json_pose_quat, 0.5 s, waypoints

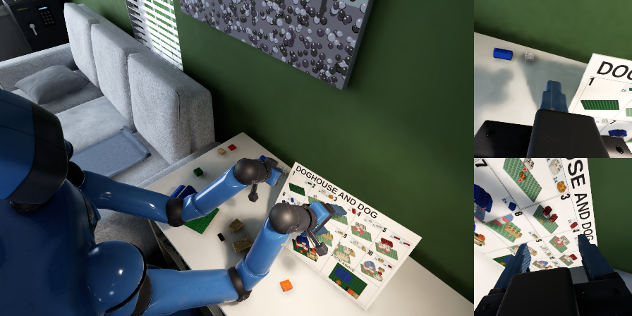R 634 -385 240, 78 -24 -58, 56 -14 82, 73. L 668 -135 217, 76 8 -65, 11 -99 0, 0. Base. Camera 126 -548 978, 45 53 -72, 76 -65 0
{"right": {"position": [0.634, -0.385, 0.240], "rotation": [0.373, 0.705, 0.540, 0.268], "gripper": 0.073}, "left": {"position": [0.668, -0.135, 0.217], "rotation": [0.022, -0.906, -0.048, -0.420], "gripper": 0.000}, "base": [0.000, 0.000, 0.000]}

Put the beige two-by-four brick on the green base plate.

{"right": {"position": [0.634, -0.384, 0.239], "rotation": [0.371, 0.705, 0.544, 0.264]}, "left": {"position": [0.686, -0.112, 0.230], "gripper": 0.040}}
